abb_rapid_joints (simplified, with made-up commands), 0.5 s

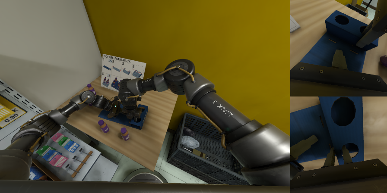R joints 92 -17 -117 75 -65 9 20, 468 87 40, 0 -1 -100, -28 -96 1, 23. L joints 46 37 -53 84 -64 9 -150, 531 143 18, 3 -77 -63, -100 -2 -1, 0. Torso joints 784. Base. Head 1 47. Camera 128 1 630, 69 1 -73, 2 -100 0
T_ROB_R: MoveAbsJ [92.4,-17.3,-116.7,75.0,-64.7,8.9,20.1], v10, fine, tool0;
T_ROB_R: g_MoveTo 22.6;
T_ROB_L: MoveAbsJ [46.4,37.0,-53.3,83.5,-63.8,8.7,-149.7], v10, fine, tool0;
T_ROB_L: g_MoveTo 0.0;
Set_torso [784.5];
Set_base [0.0,0.0,0.0];
Set_head [1.0,46.8];

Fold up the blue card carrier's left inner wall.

T_ROB_R: MoveAbsJ [97.9,-15.6,-111.9,79.2,-68.1,11.8,21.9], v150, fine, tool0;
T_ROB_R: g_MoveTo 22.7;
T_ROB_L: MoveAbsJ [48.8,38.3,-52.1,88.5,-66.6,7.9,-143.9], v80, fine, tool0;
T_ROB_L: g_MoveTo 0.5;
